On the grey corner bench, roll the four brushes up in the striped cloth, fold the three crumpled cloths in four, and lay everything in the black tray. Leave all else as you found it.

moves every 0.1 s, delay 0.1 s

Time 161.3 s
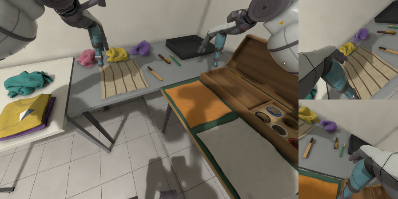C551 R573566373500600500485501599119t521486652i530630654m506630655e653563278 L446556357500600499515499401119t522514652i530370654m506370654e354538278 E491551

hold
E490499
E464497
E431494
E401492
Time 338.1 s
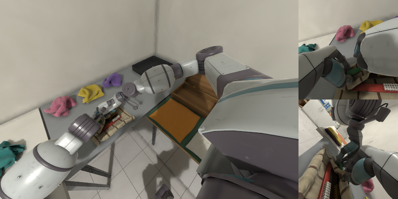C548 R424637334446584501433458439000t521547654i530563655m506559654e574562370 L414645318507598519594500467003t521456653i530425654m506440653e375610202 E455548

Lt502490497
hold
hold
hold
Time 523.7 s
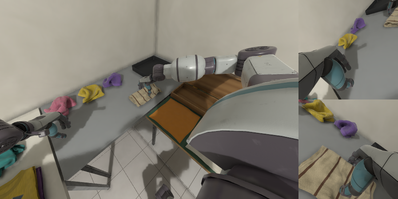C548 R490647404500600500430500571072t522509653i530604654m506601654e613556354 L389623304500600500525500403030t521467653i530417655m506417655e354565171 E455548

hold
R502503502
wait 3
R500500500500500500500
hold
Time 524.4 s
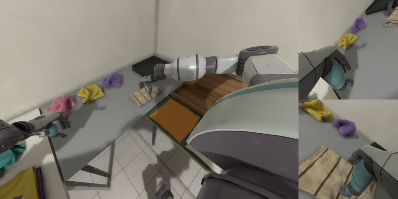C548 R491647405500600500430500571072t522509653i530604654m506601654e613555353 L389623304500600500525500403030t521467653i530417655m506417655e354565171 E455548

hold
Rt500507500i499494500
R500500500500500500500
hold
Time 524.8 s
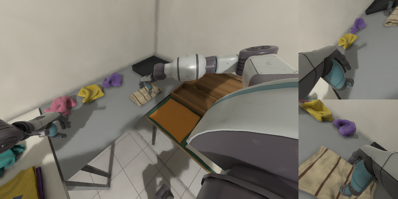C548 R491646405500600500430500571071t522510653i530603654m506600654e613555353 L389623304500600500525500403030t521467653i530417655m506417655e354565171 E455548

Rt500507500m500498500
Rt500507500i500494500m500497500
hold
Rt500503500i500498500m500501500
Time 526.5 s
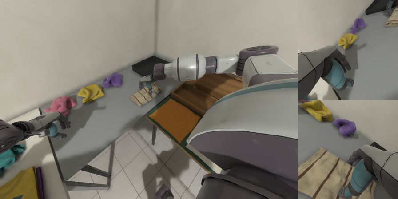C548 R491646405500600500430500571090t522502653i530613654m506613655e613555353 L389623304500600500525500403030t521467653i530417655m506417655e354565171 E455548

R501485500t500508500i500493500m500494500 L496499504t500503500i500497500
R498475500501497500500t500510500i500490500m500491500 L493497509500501500500
R492470499501495500500t500511500i500490500m500490500 L490497514
R480470499500493500500t500511500i500490500m500489500 L486496519500501500500
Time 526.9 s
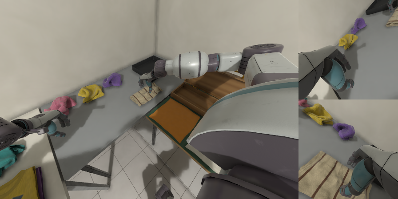C548 R490639405499600501428499569073t522511653i530604654m506605655e615553353 L387622307500600500525500403035t521470653i530414655m506414655e353565172 E455548

R469474499500492500500t500511500i500489500m500489500 L483496523500501500500
R459477500500491500500t500509500i500489500m500489500 L481495526500502500500
R455480499500491500500t500509500i500490500m500494500 L481495527e499496521
R455483499500492500500t500507500i500496500m500495500 L482495525500501500500e499494520
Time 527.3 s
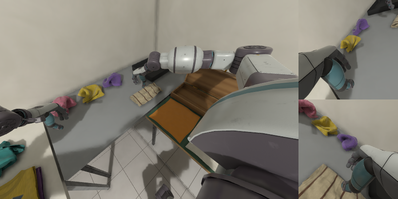C548 R476628404499600501420499560047t522524653i530591654m506591655e609555356 L380621317500600500522500403036t521470653i530414655m506414655e353565179 E455548

R458486500500492500500t500502500i500497500m500496500 L484496524501501500500e500496519
R460489500500491500500t500502500 L486496524501501500500
R460490500500491500500i500497500 L487497524500502500500
R459491500500492500500t499500500i500499500e464509513 L488497524
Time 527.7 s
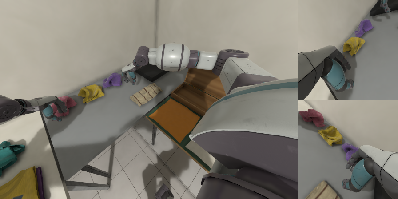C548 R458622404499600501413499549038t522528653i530586654m506587655e594562363 L373619328501600500521500402036t521470653i530414655m506414655e353563188 E455548

R459492501500492500500t500501500m500499500e463507512 L488497524501501501500
R458492501501492500500t500501500i500501500 L489497524501501501500
R459493501501492501500 L490497524501502500500
R462496501500493501500 L492498521
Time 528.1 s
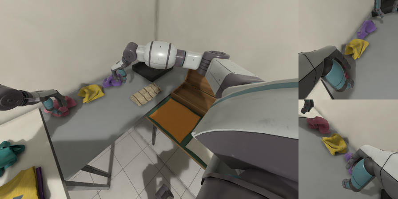C548 R440619405500600501408499538036t522529653i530586655m506586655e578566368 L368618338500600500519500402036t521470653i530414655m506414655e354563198 E455548

R468497501500494500500 L494498518500501500500
R476499500500495500500 L495499513
R483499500 L497499509501501501500
R491499500501498501500 L498499505
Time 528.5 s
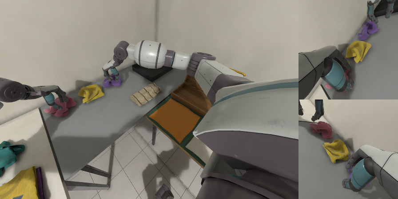C548 R428618405500600500405500530036t522530653i530586655m506586655e564569370 L366617345501600499517499401036t521470653i530414655m506414655e355563205 E455548

R497499500
R500500500500500500500 L501500500500500500500
hold
hold
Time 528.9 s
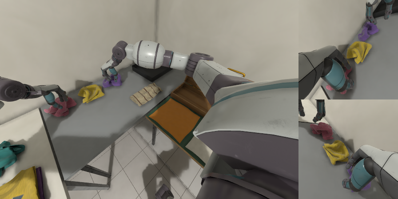C548 R426618405499600501404499529036t522530653i530586655m506586655e562569371 L365617346500600500516500401036t521470653i530414655m506414655e355563206 E455548

E502499
E518496
R501500500 E547492
E581486
E604482
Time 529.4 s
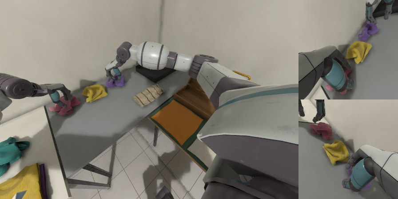C548 R438618409499600501406499535036t522530653i530586655m506586655e571570366 L373617354500600500510500401036t521470653i530414655m506414655e354564215 E459547

E609481
E594484
E562490
hold
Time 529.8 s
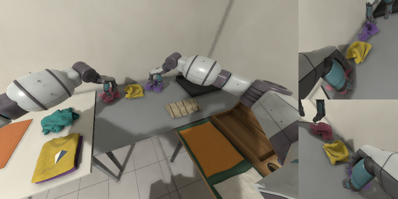C543 R519620417500600501430499571036t522530653i530586655m506586655e622571321 L437619394500600500467500405036t521470653i530414655m506414655e362565275 E484543

hold
hold
hold
hold
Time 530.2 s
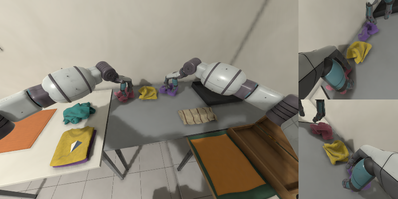C542 R540620413500600501438499579036t522530653i530586655m506586655e631572307 L456619399500600500457500410036t521470653i530414655m506414655e368566290 E490542

hold
L503501504500498500500t500498500i500502500m500502500e503497504
L508502509500496500500t501496500m500501500
L513504514500495500500t501493499i500504499m500502499
L516505517500493500500t501500500i500501500m500501500
L517507518500492500500t500502500
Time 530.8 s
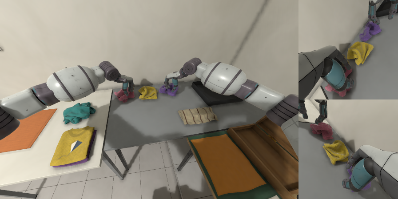C542 R540620413500600501438499579036t522530653i530586655m506586655e631571307 L460620403500600500463500407028t522465653i530417654m506416654e373566295 E490542

L516508518500492500500
L515510517501492500500
L515510516501492501500
L515511515500492501500e521502513
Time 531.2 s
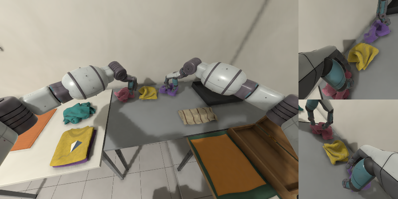C542 R540620413500600501438499579036t522530653i530586655m506586655e631571307 L466623410501600500473500404031t522468653i530416655m506416655e380567300 E490542

L515512515500492500500e521502513
L514513515501492500500
L514513514501492500500
L514514514501491500500
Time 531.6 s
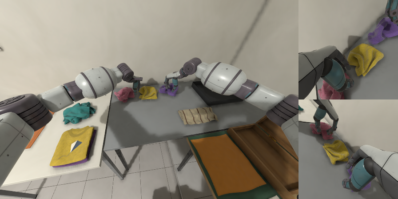C542 R540620413500600501438499579036t522530653i530586655m506586655e631571307 L472629417500600499486500401032t522468653i530416655m506416655e392570306 E490542

L514517514500491501500
L513519513500491501500
L511519511501492500500
L506521506501494500500
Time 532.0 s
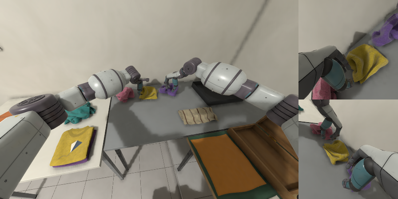C542 R540619413500600501438499579036t522530653i530586655m506586655e631571307 L478635422500600499497499400032t522468653i530416655m506416655e400573310 E490542

L501522502e507508500
L500521500
L500517500
L500514499
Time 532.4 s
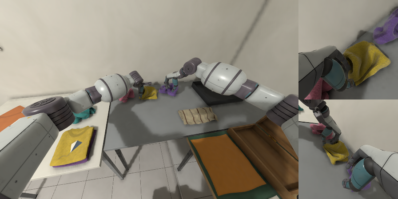C542 R540620413500600501438499579036t522530653i530586655m506586655e631572307 L479645424500600500503500400032t522468653i530416655m506416655e405578310 E490542

L500511500500499500500
L500506500
hold
Li500499500
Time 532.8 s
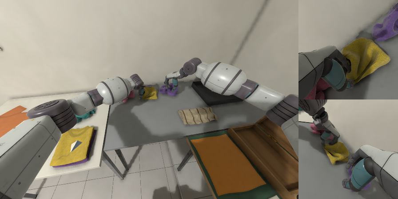C542 R540620413500600501438499579036t522530653i530586655m506586655e631571307 L479649424500600500503500400031t522468653i530417655m506416655e406579310 E490542

hold
Lt500499500i500501500m500502500
L500501500t500496500i500504500m500505500
L500502500i500504500m500505500
Lt500496500i500505500m500505500
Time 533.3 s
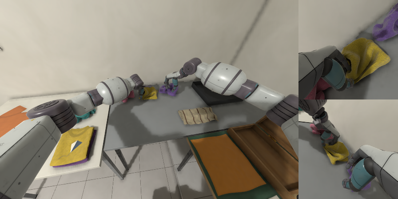C542 R540620413500600501438499579036t522530653i530586655m506586655e631571307 L479649424500600500503500400027t522466653i530418655m506420655e405579310 E490542

Lt500497500i500505500m500505500
Lt500496500i500505500m500505500
Lt500496500i500506500m500505500
Lt500496500i500506500m500505500
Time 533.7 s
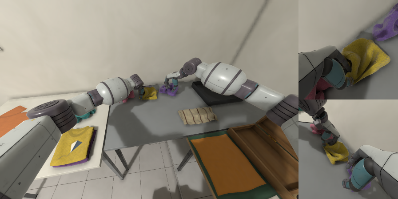C542 R540620413500600501438499579036t522530653i530586655m506586655e631572307 L479649424500600500503500400018t522462653i530423655m506426655e405579310 E490542

Lt500496500i500507500m500505500
Lt500496500i500507499m500505500
Lt500495500i500508499m500506500
Lt500494500i500508499m500506500
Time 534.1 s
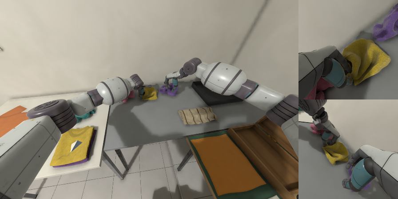C542 R540620413500600501438499579036t522530653i530586655m506586655e631571307 L479649424500600500503500400008t521459654i530429655m506432655e405579310 E490542

Lt500494499i500507499m500506499
Li500501499m500505499
Lt501484495i499510496m500505497
Lt503473490i499518493m501509495
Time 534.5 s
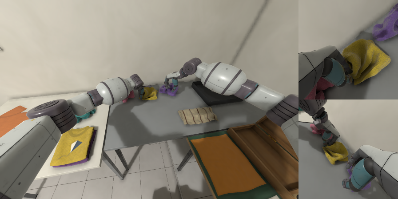C542 R540620413500600501438499579036t522530653i530586655m506586655e631572307 L479649424500600500504500400001t521456654i530432655m506437655e405579310 E490542

Lt504464484i499525489m501512493
hold
hold
hold
Li501524489
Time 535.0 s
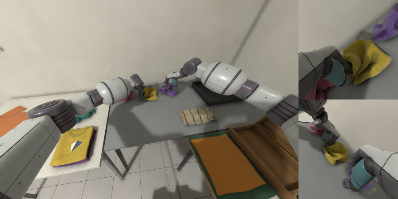C542 R540620413500600501438499579036t522530653i530586655m506586655e631571307 L479649424500600500503500400000t520454653i528434655m506439654e405579310 E490542

hold
hold
hold
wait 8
R501500500501499501500 L500495500501501500500
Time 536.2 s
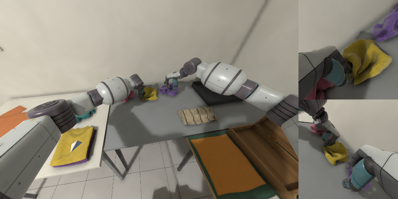C542 R540620413500600501438499579036t522530653i530586655m506586655e631571307 L479649424500600500504500400000t521454653i529435655m506439654e405579310 E490542

R501499499 L501486499
R503498497502498502500 L501474498502501500500
R503497495503497503500 L502466497503502500500
R504497494503496503500 L502463496503503500500e488483500
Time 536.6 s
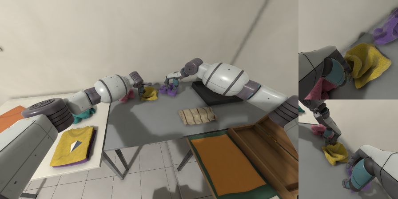C542 R541619412498600504437496577036t522530653i530586655m506586655e633572305 L479641423500600502502502400000t521454653i529434655m506439654e403577309 E490542

R503497493503496503500 L502463495503503500500e488482500
R504497493504495505500 L502463495504503500500e487484499
R505497492505493506500e514498485 L502466492504504500500e486487497
R506497492506492507500 L502464491505504500500e484487496
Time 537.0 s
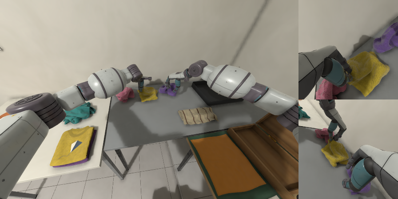C542 R542618409490599510431486571036t522530653i530586655m506586655e639571299 L480624421500600509497509400000t521454653i529434655m506439654e396569308 E490542

R505496491506491508500 L503463490506505499500e484487495
R504499489505491508500m500501500 L503466488505505499500e484489494
R504496490506491508500 L502464488505505499500e484487494
R505499489505492507500 L502467486505505500500e485489494
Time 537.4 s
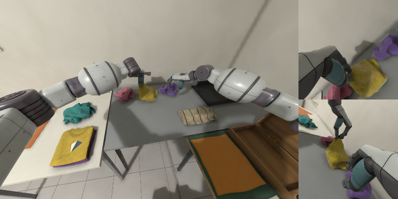C542 R543616406479597516425474561036t522530653i530586655m506586655e643572294 L482610417502599516491516402000t521454653i529434655m506440654e391565307 E490542

R505498490505492507500 L503466486505505500500e486489494
R504498490506491508500 L503466485505504499500e485488493
R504499490506491508500 L503468484505504499500
R503499490504492507500 L502469483506505499500
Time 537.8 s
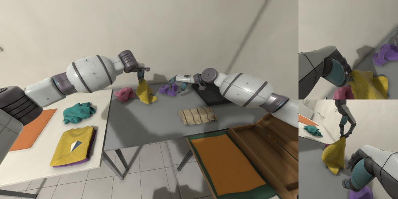C542 R544615401467592521422461548036t522530653i530586655m506587655e647574288 L483596411504597524485524404000t521454653i529434655m506440654e384560304 E490542

R503498491503492507500 L502469482506505498500
R502498491503492508500 L502471481506505498500e484492490
R502499491503491508500 L502472479506505498500e483491489
R501499491502491508500 L502472477506505498500
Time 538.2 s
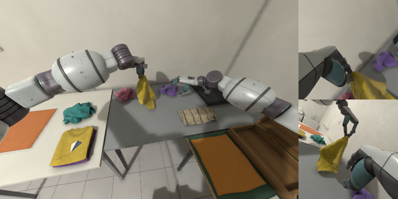C542 R545613397455586521422450537036t522530653i530586655m506587655e648579283 L484582404508594533478534408000t521453653i529434655m506439654e378557300 E490542

R501499491502491508500 L502473475507505498500
R500500491502492507500 L502473475507505498500
R499500491502492507500 L502475474506505498500
R499500492502492507500 L502478476505504498500e487494489
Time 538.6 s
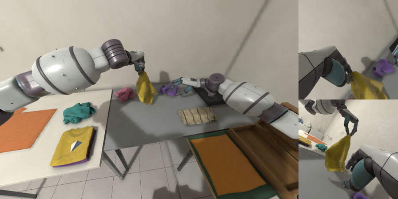C542 R545613393443580518424440525036t522530653i530586655m506587655e647585281 L485571393513590542473544414000t521453653i529434655m506439654e371556295 E490542

R500500493502493506500 L502482479505503499500e489494491
R500500495501495504500 L502486484504503499500
R499501497501497503500 L501491488
L500495494t504465485
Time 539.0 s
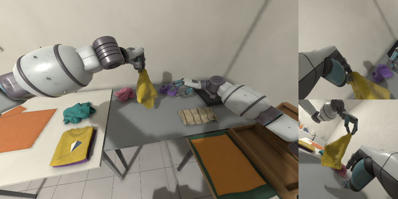C542 R544612390435575515427434516036t522530653i530586655m506587655e645590280 L486563385517587547470550419000t521453653i529434655m506439654e366554291 E490542

R500501499500499500500 L500499498500501500500
hold
Li499526488m501510494
hold
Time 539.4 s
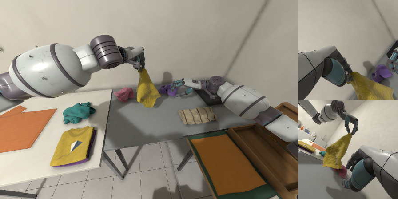C542 R544612390435574514427433515036t522530653i530586655m506587655e644591280 L486562384517587547469550419000t521453653i529434655m506439654e365553290 E490542

hold
Lm501506498
Li498527488
Lt505466485
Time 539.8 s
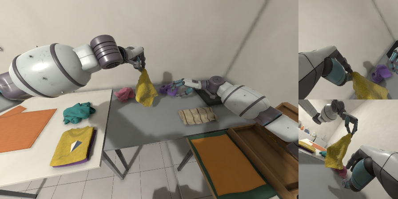C542 R544612390435574514427433515036t522530653i530586655m506587655e644591280 L486562384517587547469550419000t521451653i530433655m506445651e365554290 E490542

hold
Lm501506497
Li498527488
hold
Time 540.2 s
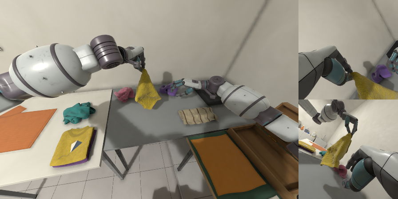C542 R544612390435574514427433515036t522530653i530586655m506587655e644591280 L486562384517587547469550419000t521451653i530434656m505446652e365554290 E490542

Lt505465484m502505497
Li497527487
hold
hold
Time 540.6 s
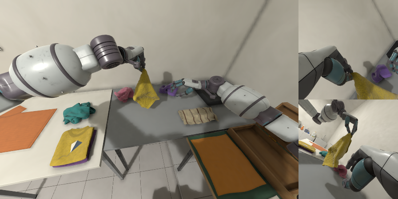C542 R544612390435574514427433515036t522530653i530586655m506587655e644591280 L486562384517587547469550419000t522451653i532434656m508445652e365554290 E490542

Lm499506496
hold
hold
hold
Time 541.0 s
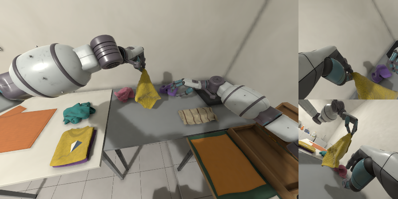C542 R544612390435574514427433515036t522530653i530586655m506587655e644591280 L486562384517587547469550419000t522451653i532434656m507445652e365554290 E490542

hold
hold
hold
hold
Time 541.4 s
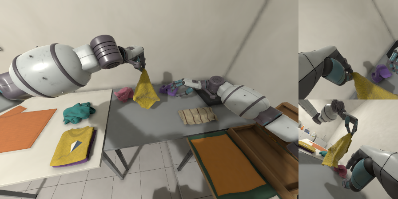C542 R544612390435574514427433515036t522530653i530586655m506587655e644591280 L486562384517587547469550419000t522451653i532434656m507445652e365554290 E490542

hold
hold
hold
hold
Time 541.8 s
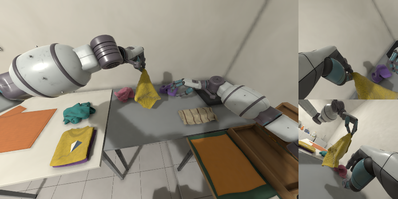C542 R544612390435574514427433515036t522530653i530586655m506587655e644591280 L486562384517587547469550419000t522451653i532434656m507445652e365554290 E490542

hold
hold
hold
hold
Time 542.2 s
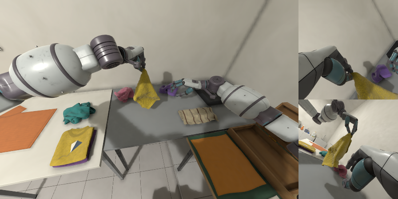C542 R544612390435574514427433515036t522530653i530586655m506587655e644591280 L486562384517587547469550419000t522451653i532434656m507445652e365554290 E490542

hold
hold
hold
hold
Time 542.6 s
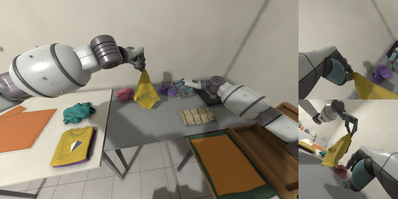C542 R544612390435574514427433515036t522530653i530586655m506587655e644591280 L486562384517587547469550419000t522451653i532434656m507445652e365554290 E490542

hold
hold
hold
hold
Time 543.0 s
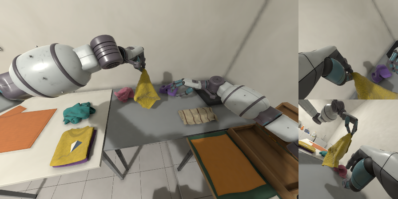C542 R544612390435574514427433515036t522530653i530586655m506587655e644591280 L486562384517587547469550419000t522451653i532434656m507445652e365554290 E490542

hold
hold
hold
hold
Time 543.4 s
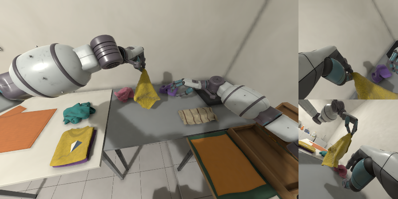C542 R544612390435574514427433515036t522530653i530586655m506587655e644591280 L486562384517587547469550419000t522451653i532434656m507445652e365554290 E490542

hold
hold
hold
R500500501 L499499499500503500500
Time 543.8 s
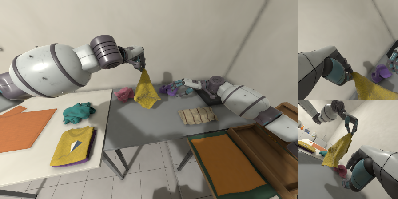C542 R544612390435574514427433515036t522530653i530586655m506587655e644591280 L486562384517587547469550419000t522451653i532434656m507445652e365554290 E490542

R500500502500499500500 L497498498499508500500
R499500503500498500500e497498506 L494497496499513501500
R499500504500498500500 L492497495499516501500
R499499505500498500500 L492497494498518501500
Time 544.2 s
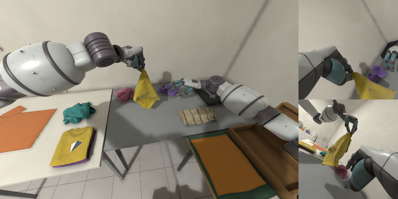C542 R544612391434574513427433514036t522530653i530586655m506587655e643591282 L485562383522587544458549423000t522451653i532434656m507445652e362552287 E490542

R499500504499498500500 L493497494498518501500
R499500504499497500500 L494496495498518501500
R500500504 L493498496498518501500e493484492
R499500504500498500500 L494497496498518501500
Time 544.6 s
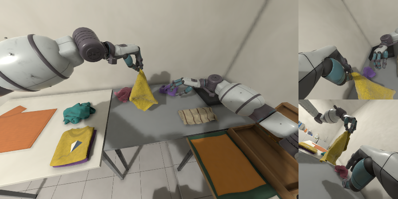C542 R544612393434574510427433512036t522530653i530586655m506587655e641591285 L482561380530589534439546436000t522451653i532434656m507445652e357546282 E490542

R499500504500498500500 L494497495498518501500
R499500504500497500500 L494498495498518501500
R500500505 L495499496498518501500
R499500505500498499500 L496499496498519501500
